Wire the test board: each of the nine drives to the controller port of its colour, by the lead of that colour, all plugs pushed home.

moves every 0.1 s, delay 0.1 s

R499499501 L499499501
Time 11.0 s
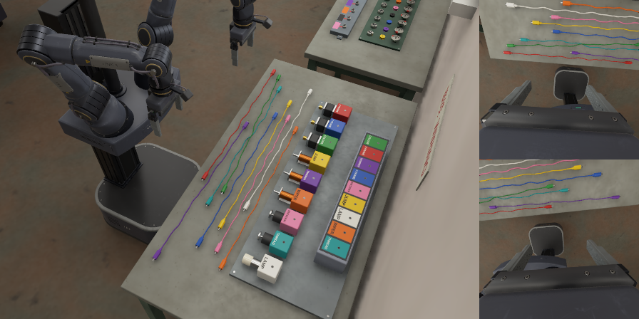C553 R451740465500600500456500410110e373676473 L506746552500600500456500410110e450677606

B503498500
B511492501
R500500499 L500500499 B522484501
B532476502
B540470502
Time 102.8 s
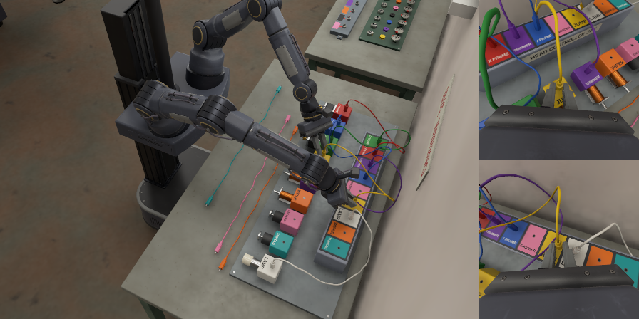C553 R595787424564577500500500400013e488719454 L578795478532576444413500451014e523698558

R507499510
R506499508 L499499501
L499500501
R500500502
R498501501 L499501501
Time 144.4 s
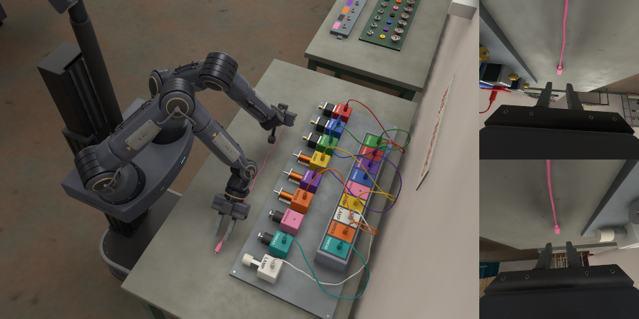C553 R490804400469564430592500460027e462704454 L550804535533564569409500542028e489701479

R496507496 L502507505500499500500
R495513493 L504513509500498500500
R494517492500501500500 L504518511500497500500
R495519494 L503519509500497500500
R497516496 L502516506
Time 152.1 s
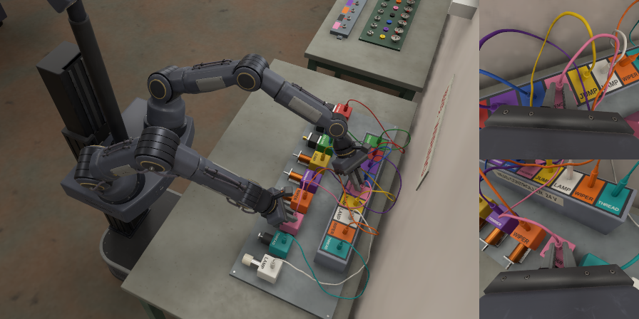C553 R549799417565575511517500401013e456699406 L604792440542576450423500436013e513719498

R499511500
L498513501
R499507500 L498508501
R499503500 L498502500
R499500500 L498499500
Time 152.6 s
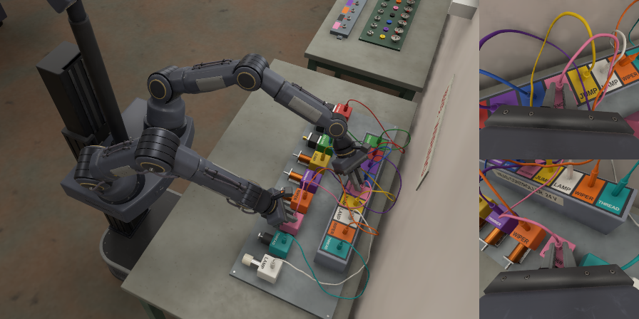C553 R549799417565575511517500401013e456699406 L604792440542575449423500436014e513719499

R499498500 L498497501
R499500500 L498499501
R499503500 L498502501
hold
hold
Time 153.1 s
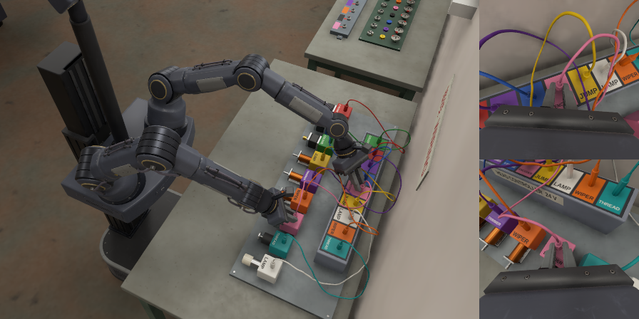C553 R549799417564576511517500401013e456699407 L605792440541576450423501436014e513719498

hold
R499503500500500501515 L498502501500500501514
R499502500 L498501501
hold
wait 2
L499499500
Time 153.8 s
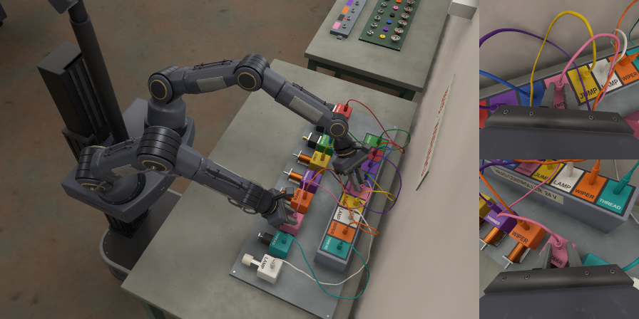C553 R549800416563577511517500401028e456699407 L604792440541576450423500436024e513719499

hold
hold
hold
R497495499 L498495502
R495490499 L496489504
R491481499 L493481507
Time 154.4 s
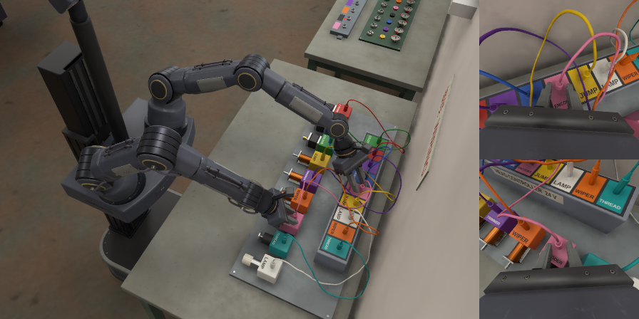C553 R549799416563577511517500401028e455698407 L604792440541577450423500436028e513719499

R486474499 L491474510e490481503
R482468499 L488467513e487476506
R478465499500501500532 L485463516500500500532
R473463500 L483463521
R469464500500500500500 L479464524
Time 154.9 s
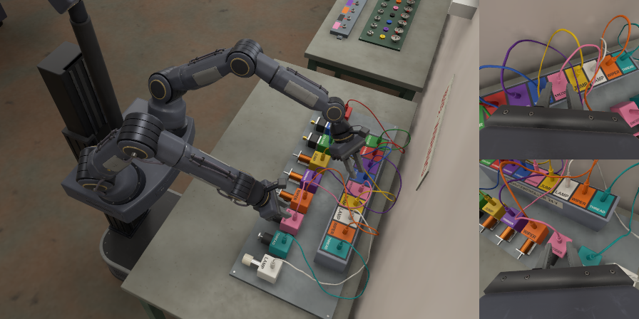C553 R541785415563577511516500401028e444688410 L599777446541577450423500436028e506706503

R468468500 L475468528
R470472499e467483507 L471474530
R474478497e472487505 L467482532
R479483495 L463489533
R484488493 L462495533
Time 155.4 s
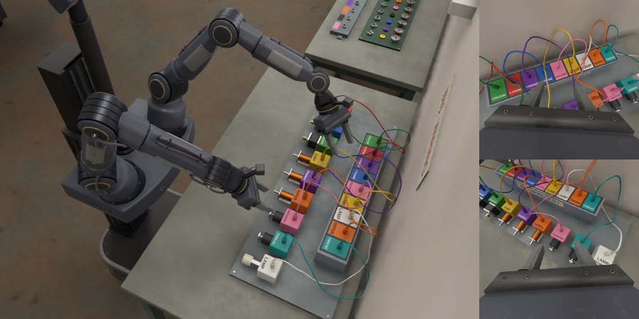C553 R525768415564576511516500401060e425677413 L585762461541576450423500436060e492689517

R486490492 L460497534
R487491493 L459499534
R487491493 L460499534
R488492493 L464499530
R490493494 L469499525
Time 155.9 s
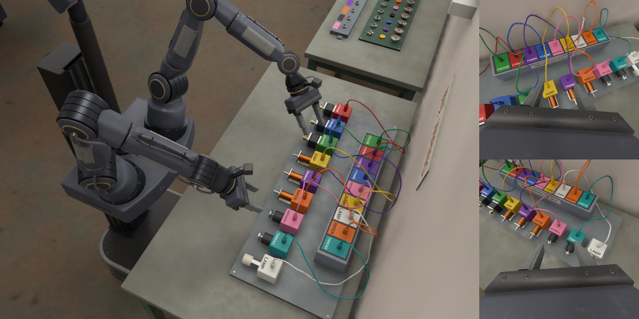C553 R518763410563577511516500401060e415675411 L564761479541576450423500436060e475679534

R493495495 L477499518
R495496497 L486499512
R497498499 L494500505
hold
L499499500
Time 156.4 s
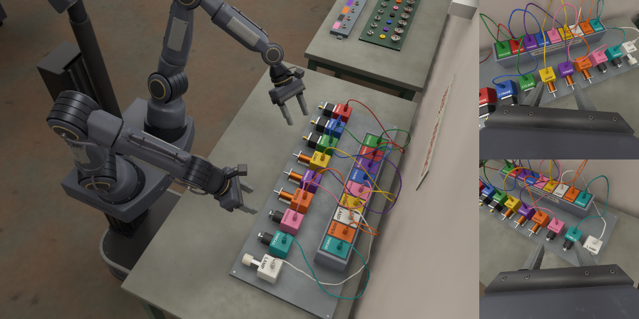C553 R515761408563577511516500401060e411675410 L553761488541576450423500436060e466676541

hold
hold
hold
hold
hold
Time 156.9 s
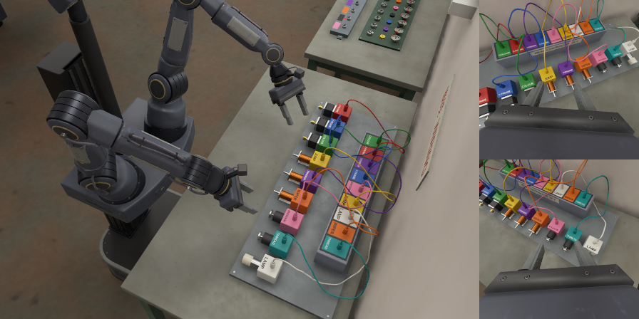C553 R515761408563577511516500401060e411674411 L553760488541577450423500436060e466676541

hold
hold
hold
hold
hold
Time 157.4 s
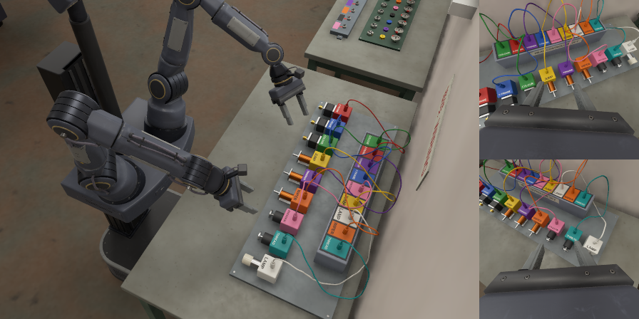C553 R515761408563577511516500401060e411674411 L553760488541577450423500436060e466676541

done
